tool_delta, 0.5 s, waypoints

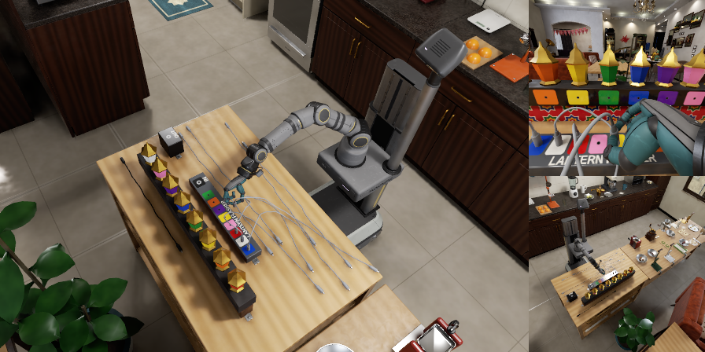R -42 1333 857, 12 73 -67, -98 -4 -21, 3, tips 15 27 90, 16 49 92, 6 38 53. Base. Camera 1444, 4 80 60, 100 -5 0

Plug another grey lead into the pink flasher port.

R508523556499513507497t501504498i501496498m500500500 B500500500
